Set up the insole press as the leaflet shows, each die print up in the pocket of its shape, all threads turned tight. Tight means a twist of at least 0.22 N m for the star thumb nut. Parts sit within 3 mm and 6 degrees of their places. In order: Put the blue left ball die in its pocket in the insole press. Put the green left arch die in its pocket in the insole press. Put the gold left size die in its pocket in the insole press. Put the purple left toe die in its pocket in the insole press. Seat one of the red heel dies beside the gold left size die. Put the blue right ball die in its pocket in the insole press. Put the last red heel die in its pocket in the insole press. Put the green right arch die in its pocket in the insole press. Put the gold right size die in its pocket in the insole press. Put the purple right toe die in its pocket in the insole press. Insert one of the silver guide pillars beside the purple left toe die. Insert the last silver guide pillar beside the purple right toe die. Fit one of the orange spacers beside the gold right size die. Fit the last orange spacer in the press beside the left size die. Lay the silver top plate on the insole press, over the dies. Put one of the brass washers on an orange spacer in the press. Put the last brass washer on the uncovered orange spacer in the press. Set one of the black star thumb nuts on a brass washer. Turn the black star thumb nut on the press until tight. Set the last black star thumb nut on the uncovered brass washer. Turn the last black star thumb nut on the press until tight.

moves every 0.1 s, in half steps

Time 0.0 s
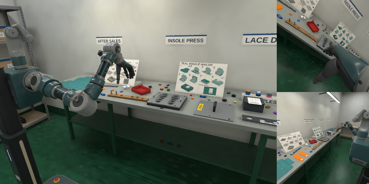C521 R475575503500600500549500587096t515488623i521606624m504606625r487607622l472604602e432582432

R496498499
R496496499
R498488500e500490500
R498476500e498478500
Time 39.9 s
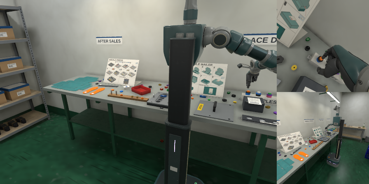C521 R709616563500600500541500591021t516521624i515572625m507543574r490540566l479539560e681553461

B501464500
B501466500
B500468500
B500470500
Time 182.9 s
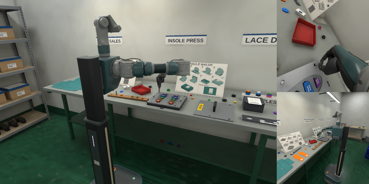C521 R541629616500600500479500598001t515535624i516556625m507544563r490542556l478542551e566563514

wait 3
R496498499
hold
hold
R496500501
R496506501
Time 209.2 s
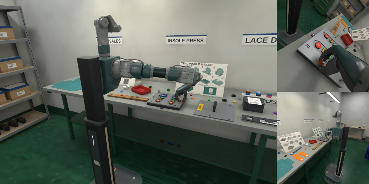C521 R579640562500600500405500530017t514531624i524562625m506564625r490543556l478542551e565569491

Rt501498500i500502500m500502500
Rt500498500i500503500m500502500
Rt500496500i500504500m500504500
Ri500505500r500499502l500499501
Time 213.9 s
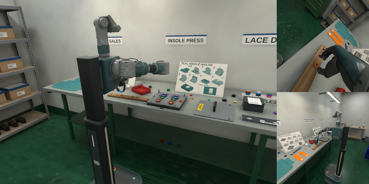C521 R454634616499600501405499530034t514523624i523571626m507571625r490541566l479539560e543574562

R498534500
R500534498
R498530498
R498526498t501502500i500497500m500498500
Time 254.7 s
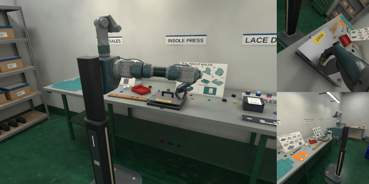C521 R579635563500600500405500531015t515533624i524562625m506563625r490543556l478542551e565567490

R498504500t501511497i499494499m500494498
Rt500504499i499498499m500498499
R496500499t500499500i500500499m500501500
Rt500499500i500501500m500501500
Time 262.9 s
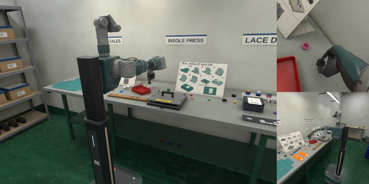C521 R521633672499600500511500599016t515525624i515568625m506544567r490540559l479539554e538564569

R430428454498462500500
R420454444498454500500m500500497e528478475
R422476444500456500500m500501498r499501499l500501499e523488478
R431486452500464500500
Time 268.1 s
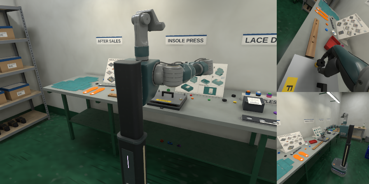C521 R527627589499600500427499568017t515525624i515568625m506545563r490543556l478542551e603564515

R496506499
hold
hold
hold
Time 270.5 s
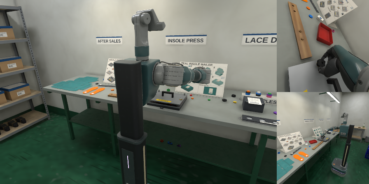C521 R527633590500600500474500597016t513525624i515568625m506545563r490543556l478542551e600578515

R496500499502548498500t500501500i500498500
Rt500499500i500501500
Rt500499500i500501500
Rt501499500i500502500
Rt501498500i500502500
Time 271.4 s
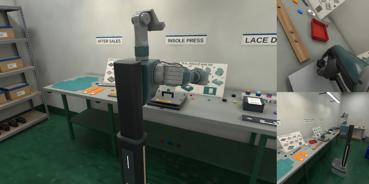C521 R527633590500600501487499599027t514518624i515576626m506543570r490541560l478540555e598581516

Rm500500504r500500504l500500503
Rr500500504l500500502
R504500493m500500502r500500502
R522504476r500500502l501500501
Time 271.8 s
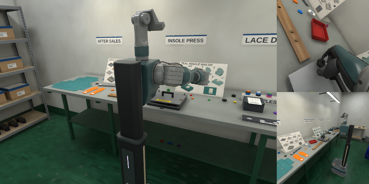C521 R527633589500600501487499599027t514517624i515576626m506543574r490540564l478540558e598581516

R533506462r500500502l501500501
R524504454
R504502454l500499501
R483502457i501492499
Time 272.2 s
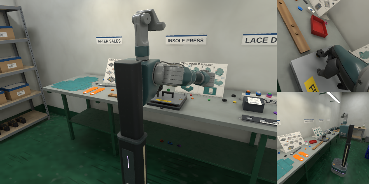C521 R533633581500600501488499599030t514517624i513581626m506543574r490540566l479539559e604582509

R466502468i502490499e495502505
R454502484i503492499e484500519
R448500503
R460502522
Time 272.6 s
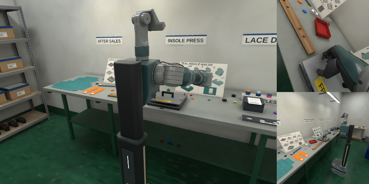C521 R524634579500600501488499599024t514517624i516570624m507543574r490540566l478539559e602582512

R480502535i500505501
R502500537i500507501
R517498532i499507501
R534498524500502500500i498508501
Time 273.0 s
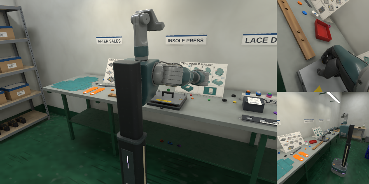C521 R524634585499600500486499599027t515518624i518575625m506543574r490540566l478539559e599583515

R545500510i498508501
R544502487
R528500467i498495500
R507500459i498491500
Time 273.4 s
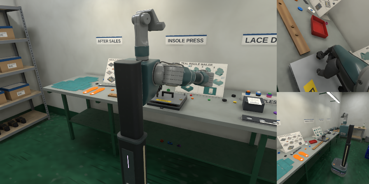C521 R532634584500600501488499599033t515517624i515587626m506543574r490540566l478539559e603582510

R486500460i499488500e508500490
R468500468i502487500e495500505
R455500482i502490500
R447502501i502493499
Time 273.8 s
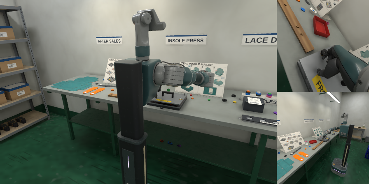C521 R529634578500600501489499599025t514517624i514571625m507543574r490540566l478539559e603582510

R458502522i501500500
R480502535i501504500
R500502537i500507501
R519500533i500507501
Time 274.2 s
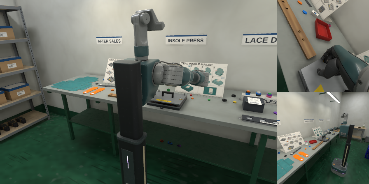C521 R523634584499600500487500599024t515518624i517569625m506543574r490540566l478539559e598583515

R534498522i498509501
R547500508i498509501
R546502488i497501499
R530500468e526496473
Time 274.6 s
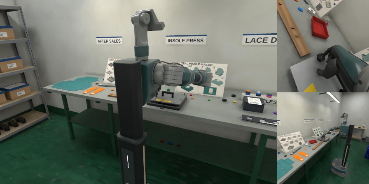C521 R531634585499600500488500599032t515517624i515585625m506543574r490540566l478539559e602582511

R507500459i498492499e521494480
R486500460i500489500
R468500468i501489500
R455500482i502492500
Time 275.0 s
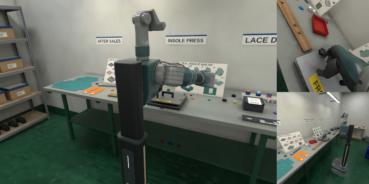C521 R530634578500600501489499599026t515517624i514574625m507543574r490540566l478539559e605582509

R447502499i502496500
R460502522
R480502535i500504501
R502500537i499507501
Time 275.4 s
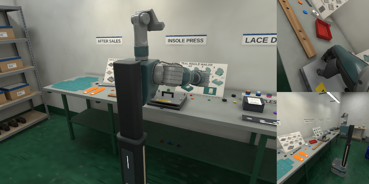C521 R523634582499600500487500599024t515517624i516569625m507543574r490540566l478539559e599583514

R519500533i499509501
R534500524i498509501
R547500510i498510501
R548502488i498503500
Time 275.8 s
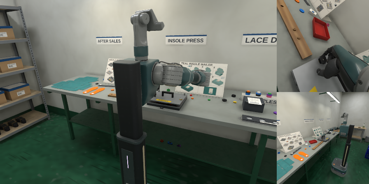C521 R529634586499600500487500599031t515518624i516584626m506543574r490540566l478539559e600583513

R532502468i498497499
R507500459i498493499e519496480
R486500460i499490500
R468500468i502488500
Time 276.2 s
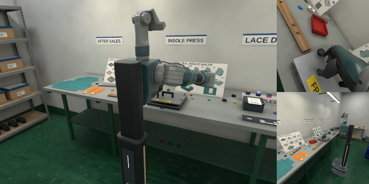C521 R533635580500600501490499599032t515517624i512585625m506543574r490540566l478539559e605582508

R453500480i502487500
R442502495i503488499
R451504518i501498500
R476504536i501504501
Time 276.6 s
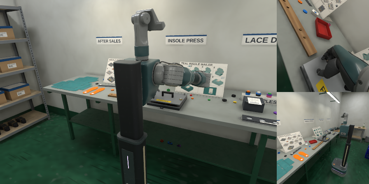C521 R524635579500600501488499599023t515517624i516568624m507543574r490540566l478539559e600584513

R500502537i500506501
R520500531i499507501
R532498521i499508501
R545498508i498509501e522490482
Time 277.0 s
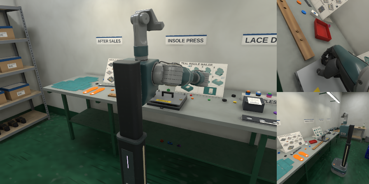C521 R524635586499600500486500599027t515518624i518576626m506543574r490540566l478539559e599583514

R548500488i498503500e530488474
R534500468i498496499
R520500465i498491499
R518500483i499488499
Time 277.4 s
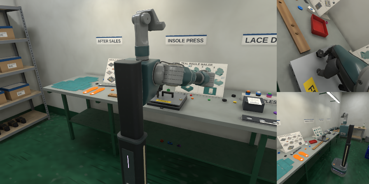C521 R533635582499600501488499599030t515517624i514582625m506543574r490540566l478539559e604582509

R512500509i500488500
R497500534i501495500
R472498543i501500500
R454496533i501502500
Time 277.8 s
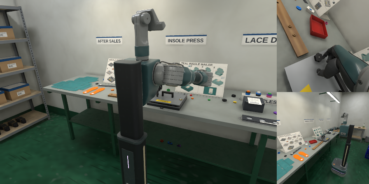C521 R531635589499600500488500599027t515517624i515575625m506543574r490540566l478539559e602582512

R453494516
R472496504
hold
hold
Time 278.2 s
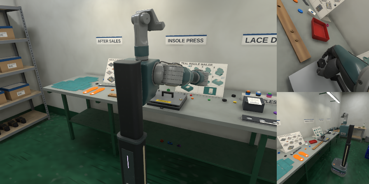C521 R527634590500600500488500599027t515518624i515576625m506543574r490540566l478539559e598582516

R500498500t501504500i500496500
R500496502500502500500t501510500i500491500
R500496502500516500500t500511500i500489500e494496507
R498498500500530500500t500501500i500498500
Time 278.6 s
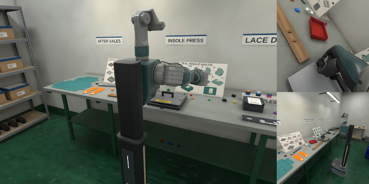C521 R527634590499600500495500600018t515524625i515569626m507543574r490540566l478539559e597582516

R496500499502536498500t501510497i501491497m500500498r500500498l501500499
R498500500500538498500t503522493i503480493m500500497r500500497l501500497
R496498499500538500500t504530490i504474490m500500497r500500497
R498498500500538500500m500500497r500500497l501500497
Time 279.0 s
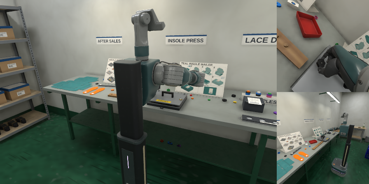C521 R527634590499600500519500598016t514525624i516567624m507544571r490540563l479539557e593585519

R498498500500538498500t505530490i503473490m500500497r500500497
R498498502500538498500t506530490i503473490m500500497r500500497l500500498e471504520
R498498502500538498500m500500497r500500497l500500498
R498498500500538498500
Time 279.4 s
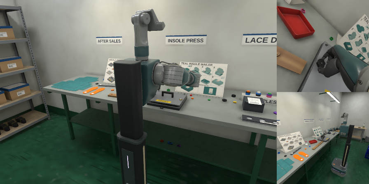C521 R527634590500600500548500588016t514525624i515567624m507544567r490540560l479539554e587586523

R498498500500540500500t506531489m500500497r500501497l500501498
R498498500502538500500
R496498499502538498500m500500497
R496498501500538498500m500501498r499501499l500501499
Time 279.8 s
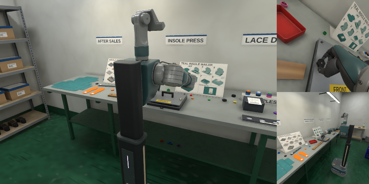C521 R527634590500600501571500571015t514525624i515567625m507544564r490541557l479540552e581589526

R498498502500538498500e466500517
R498498502500538500500e469490520
R498498502500538500500r500501499l500501499e471482520
R498498502500538500500e471480520
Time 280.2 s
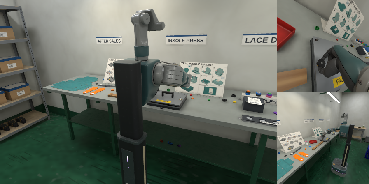C521 R527634590500600500586500552016t513525624i515567625m507545563r490542557l478541551e574588529

R498496500500540498500e471476520
R498496500500540498500e473476519
R500496502502538500500t509530489r500501500e473474519
R500496502502538500500e475466519
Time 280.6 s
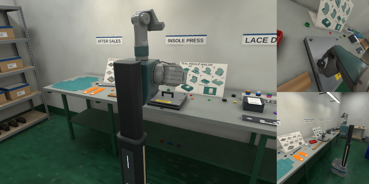C521 R527634590500600500597500523016t512525624i515567625m507545563r490543556l478542551e569584533

R500496500500540500500e473464519
R500496502500540500500e474464517
R500496502500540500500e472464516
R500494502502538500500e475470513
